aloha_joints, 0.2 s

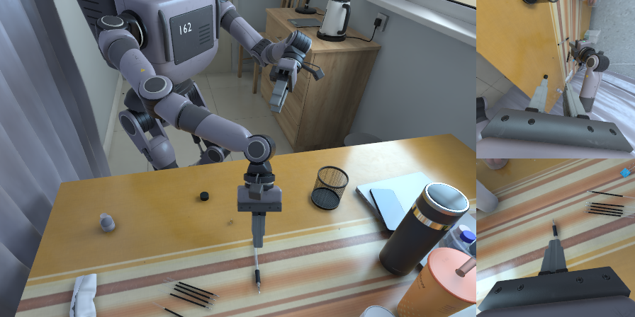R joints 75 24 -73 30 -140 69 69, 675 -452 69, 32 -49 -81, -83 -56 1, 0. L joints 61 -5 -38 68 -112 73 56, 537 -128 215, 12 -81 -57, 9 -57 82, 32. Torso joints 308. Camera 811 -779 624, -39 64 -66, 84 54 3
[1.070, -0.088, -0.671, 1.185, -1.963, 1.276, 0.982, 0.34, 1.316, 0.423, -1.271, 0.529, -2.438, 1.201, 1.207, 0.00, 0.308]

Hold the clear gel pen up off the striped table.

[1.070, -0.088, -0.671, 1.184, -1.963, 1.276, 0.982, 0.34, 1.314, 0.419, -1.272, 0.521, -2.438, 1.195, 1.207, 0.30, 0.309]
